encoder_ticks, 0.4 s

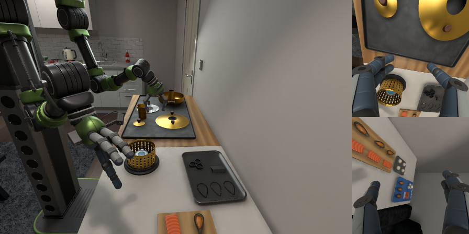R joints 40 18 111 4 -106 7, 554 -604 285, 67 -58 -46, 28 -39 88, 126, tips 0 -75 146, 12 74 147, -12 74 147. L joints -28 17 102 -23 -86 -146, 562 18 173, 0 -1 -100, 98 19 0, 70, tips 0 44 146, 12 -42 147, -12 -43 147. Torso joints 724. Camera 664 -884 547, 2 91 -42, 100 0 4
2498,2247,3309,2093,847,2128,126,0,-75,146,12,74,147,-12,74,147,1735,2237,3207,1781,1074,384,70,0,44,146,12,-42,147,-12,-43,147,724

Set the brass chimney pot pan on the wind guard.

2498,2247,3309,2093,847,2128,126,0,-75,146,12,74,147,-12,74,147,1891,2209,3268,1817,1068,314,51,0,36,145,12,-35,146,-12,-37,146,724
